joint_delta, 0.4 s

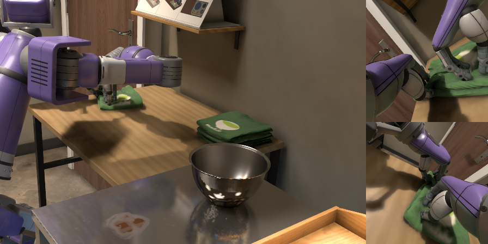R joints 119 34 -93 114 63 -54 35, 489 27 25, 0 0 -100, 60 80 1, 13, tips 15 32 124, 21 59 125, 4 61 125, -12 56 122. L joints 75 54 -60 132 6 -64 66, 538 120 34, 46 -10 -88, -86 19 -47, 15, tips 15 -30 124, 21 -60 126, 4 -61 125, -13 -61 122. Torso joints 306. Base. Camera -787 -1171 628, 78 51 -36, 57 -82 5

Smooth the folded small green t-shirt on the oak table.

R500500500500500500500501t500500500i500500500m500500500r500499500 L494506501507497501503485t500493500i500510499m500508500r500509500 B500500500
